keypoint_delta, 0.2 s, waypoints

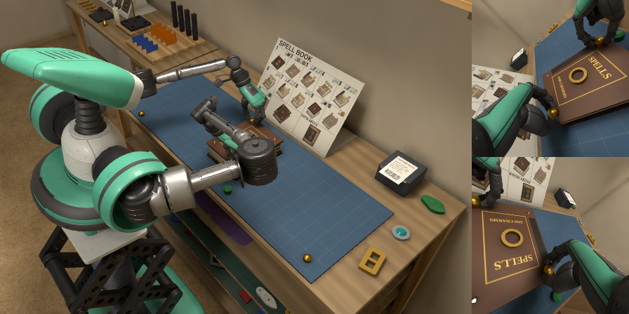R 2 991 1019, -2 100 -2, 99 2 -11, 18, tips 16 30 124, 24 63 125, 6 65 125, -10 42 56, -22 42 51. L 60 991 1227, 0 100 2, -76 -2 65, 19, tips 16 -30 124, 24 -64 125, 7 -64 125, -10 -42 56, -22 -42 51. Base. Camera 1081, 0 70 72, 100 0 0

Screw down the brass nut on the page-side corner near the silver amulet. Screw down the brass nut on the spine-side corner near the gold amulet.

R501498500495501506501501491t499499500i500501500m500501500r500500501l501499501 L500500501508500499493499497t500501500i500499500m500499500r500500501l500500501 B500500500
